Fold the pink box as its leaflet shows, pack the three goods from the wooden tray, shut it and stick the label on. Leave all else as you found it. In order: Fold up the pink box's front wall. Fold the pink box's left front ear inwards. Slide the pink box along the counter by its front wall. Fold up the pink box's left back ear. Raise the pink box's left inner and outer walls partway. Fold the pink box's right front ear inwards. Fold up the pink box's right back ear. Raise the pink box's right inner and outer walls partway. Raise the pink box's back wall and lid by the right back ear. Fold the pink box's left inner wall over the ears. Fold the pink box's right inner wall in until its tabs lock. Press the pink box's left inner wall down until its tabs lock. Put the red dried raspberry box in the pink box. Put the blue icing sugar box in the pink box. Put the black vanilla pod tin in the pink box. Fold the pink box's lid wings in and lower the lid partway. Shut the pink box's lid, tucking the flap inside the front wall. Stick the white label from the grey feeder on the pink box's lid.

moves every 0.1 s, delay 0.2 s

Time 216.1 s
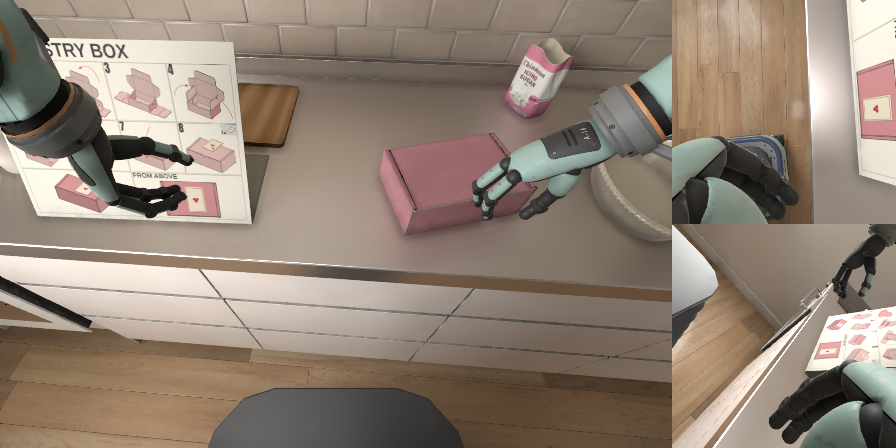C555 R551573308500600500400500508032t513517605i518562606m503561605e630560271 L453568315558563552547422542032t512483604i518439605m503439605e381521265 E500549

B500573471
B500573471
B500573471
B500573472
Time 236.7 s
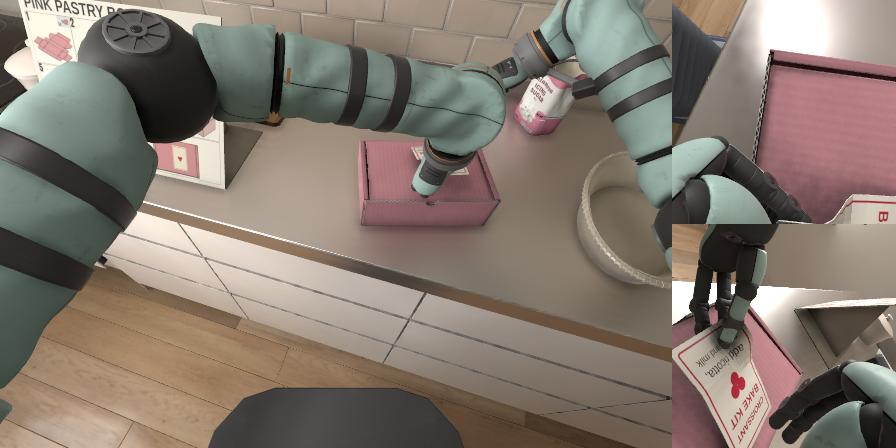C555 R557587364501599510400500503032t513517605i518562606m503561605e600567296 L542595344543558569535418546000t512467604i517461604m503458605e465533307 E500549

R492502498 L499504498494500500500
R492502498 L499503498494500500500
hold
L499500499
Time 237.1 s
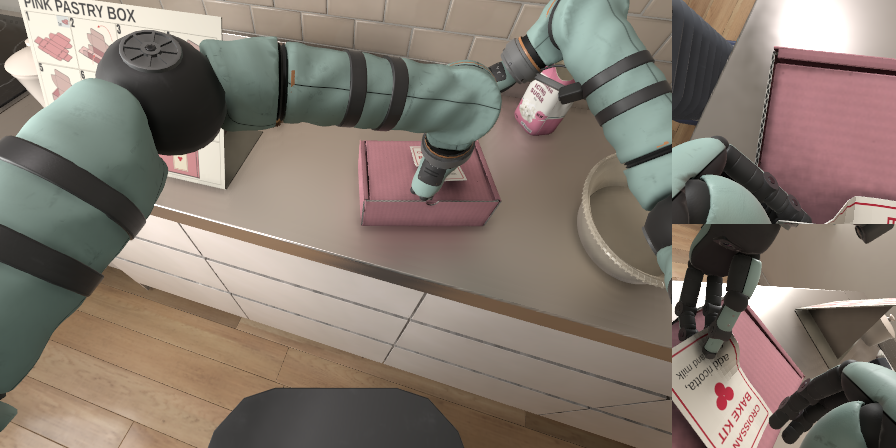C555 R554588364501599510400500503032t513517605i518562606m503561605e599568297 L542598344543565563535424554000t512467604i517461604m503458605e466536307 E500549

hold
R499498499
hold
hold
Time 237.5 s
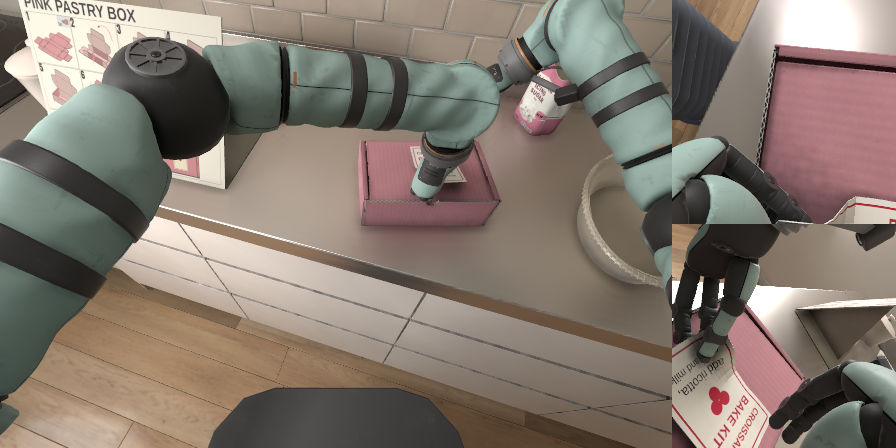C555 R553589364500599510400500503032t513517605i518562606m503561605e598569297 L542598344543566562535425556000t512467604i517461604m503458605e466538307 E500549

L498498499
L497498499
Le500497499
hold
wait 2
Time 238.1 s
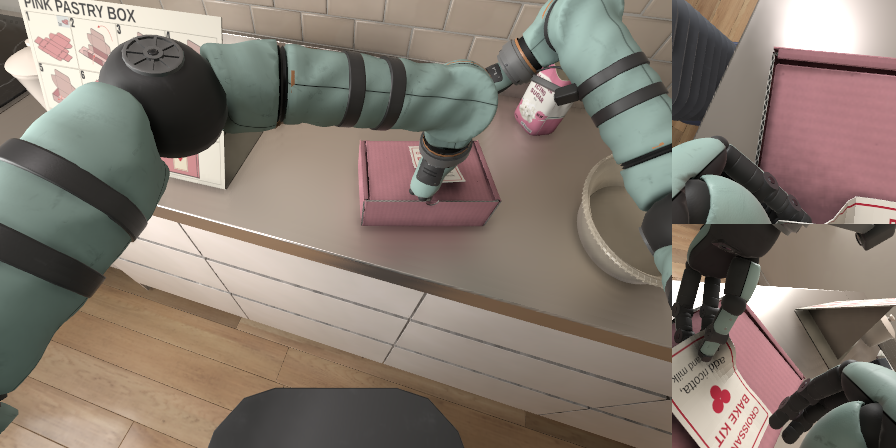C555 R553589364500599510400500503032t513517605i518562606m503561605e598569297 L541598344543566562535425556000t512467604i517461604m503458605e466537307 E500549

R487507499
R476516500
R479519500
R487519499
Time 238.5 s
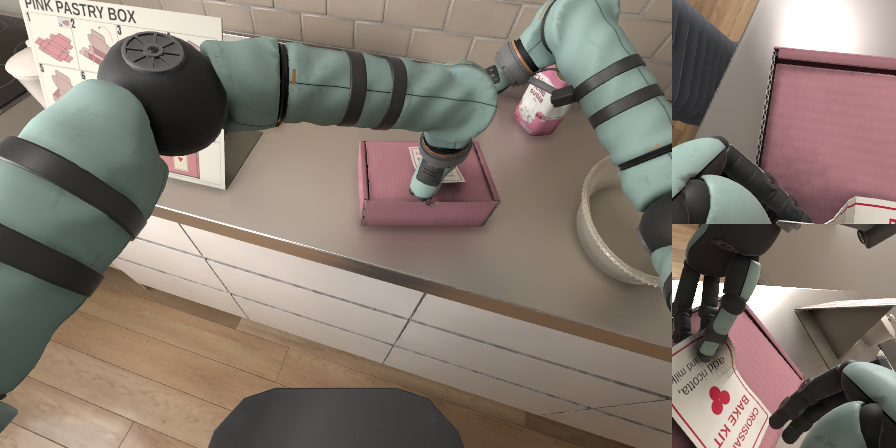C555 R551590364500599510400500503032t513517605i518562606m503561605e597570297 L541599344543566562535425556000t512467604i517461604m503458605e466537307 E500549

R494515499
R499510499
R500506499
R500506498500501500500
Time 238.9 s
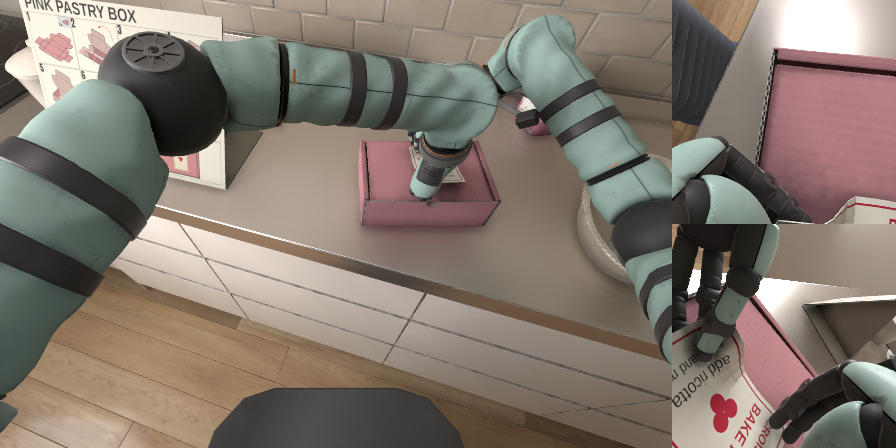C555 R545599365500599510400500503032t513517605i518562606m503561605e594575297 L542599344543566562535425556000t512467604i517461604m503458605e466537307 E500549

R500506499 Lt506491497i499508497m500502499
Ri500500499 Lt506489496i499509496m500503499
Lt506488496
Ri501500500 Lt505490497i499508497m500502499
